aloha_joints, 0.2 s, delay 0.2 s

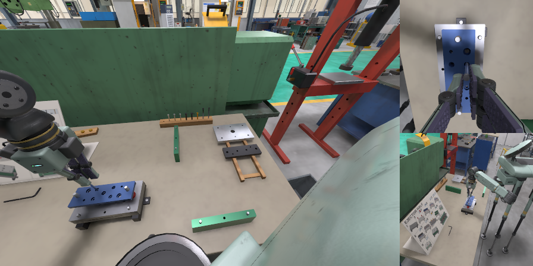R joints -83 107 60 121 59 105 -110, 553 101 169, -1 0 -100, 89 -45 -1, 8. Torso joints 617. Base. Camera 224 -48 503, 61 -42 -67, -57 -82 0
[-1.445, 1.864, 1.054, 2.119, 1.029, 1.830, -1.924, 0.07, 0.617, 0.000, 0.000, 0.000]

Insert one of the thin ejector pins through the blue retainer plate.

[-1.451, 1.848, 1.076, 2.145, 1.051, 1.810, -1.929, 0.05, 0.617, 0.000, 0.000, 0.000]
